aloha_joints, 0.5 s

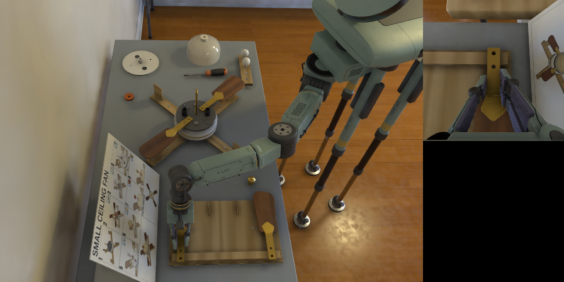R joints -43 98 101 47 101 80 -76, 909 330 813, 15 40 -91, 94 -34 0, 23. Torso joints 585. Base. Camera 1072 823 2042, -27 -54 -79, -92 39 5
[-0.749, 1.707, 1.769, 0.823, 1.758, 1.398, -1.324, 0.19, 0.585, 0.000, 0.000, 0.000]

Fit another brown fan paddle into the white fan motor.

[-0.738, 1.757, 1.747, 0.794, 1.732, 1.445, -1.287, 0.10, 0.585, 0.000, 0.000, 0.000]
